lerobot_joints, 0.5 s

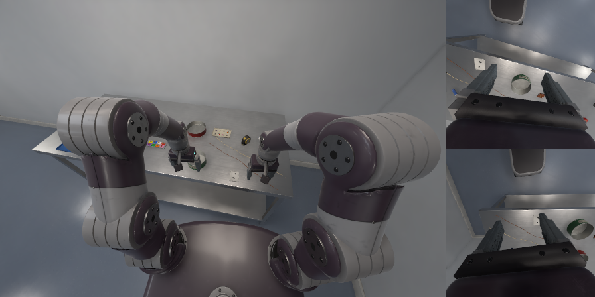R joints -14 4 14 124 0 38 10, 341 -119 307, 0 0 -100, -6 100 0, 75. L joints 2 6 16 119 0 38 -3, 366 198 299, 0 0 -100, 2 100 0, 94. Torso joints 899. Camera 18 7 870, 63 5 -77, 8 -100 0
{"right_j1.pos": -13.9, "right_j2.pos": 4.3, "right_j3.pos": 13.7, "right_j4.pos": 123.7, "right_j5.pos": 0.2, "right_j6.pos": 38.5, "right_j7.pos": 10.2, "right_grip.pos": 80, "left_j1.pos": 1.7, "left_j2.pos": 6.4, "left_j3.pos": 15.9, "left_j4.pos": 119.3, "left_j5.pos": 0.2, "left_j6.pos": 38.4, "left_j7.pos": -2.8, "left_grip.pos": 100, "t1.pos": 899.2}

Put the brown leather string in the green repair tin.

{"right_j1.pos": 5.8, "right_j2.pos": 16.4, "right_j3.pos": 15.8, "right_j4.pos": 113.9, "right_j5.pos": 0.3, "right_j6.pos": 34.2, "right_j7.pos": -39.2, "right_grip.pos": 60, "left_j1.pos": 23.9, "left_j2.pos": 3.7, "left_j3.pos": 16.8, "left_j4.pos": 122.3, "left_j5.pos": -0.1, "left_j6.pos": 37.1, "left_j7.pos": -31.7, "left_grip.pos": 100, "t1.pos": 899.2}
